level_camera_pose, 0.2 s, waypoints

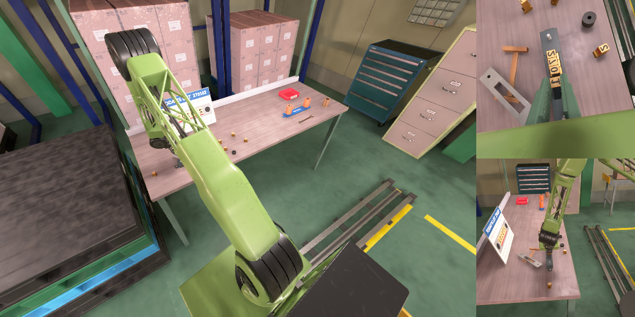R -289 822 808, 49 81 33, 56 0 -83, 18. Base. Camera 886, 0 73 68, 100 0 0
R428706452549581533556500417018 B500500500

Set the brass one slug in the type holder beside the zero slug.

R429708453549581532555500416010
